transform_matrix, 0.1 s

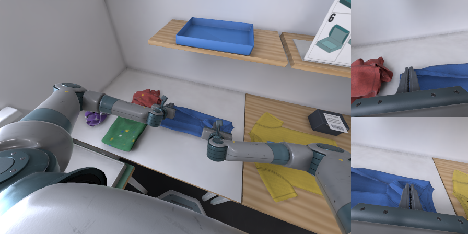R 583 -65 826, 85 -1 -53, -1 -100 0, 3. L 656 225 816, 85 -1 -53, -1 -100 0, 3. Base. Head 18 52. Camera 127 24 1423, 58 19 -79, 31 -95 0
right matrix: 0.534 -0.009 0.846 0.583 -0.001 -1.000 -0.010 -0.065 0.846 0.005 -0.534 0.826; gripper: 0.003
left matrix: 0.531 -0.009 0.847 0.656 -0.002 -1.000 -0.010 0.225 0.847 0.003 -0.531 0.816; gripper: 0.003
base: 0.000 0.000 0.000
head: 0.315 0.909

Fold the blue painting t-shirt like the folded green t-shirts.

right matrix: 0.533 -0.008 0.846 0.582 -0.001 -1.000 -0.009 -0.066 0.846 0.005 -0.533 0.815; gripper: 0.005
left matrix: 0.531 -0.009 0.847 0.656 -0.002 -1.000 -0.010 0.225 0.847 0.004 -0.531 0.812; gripper: 0.000
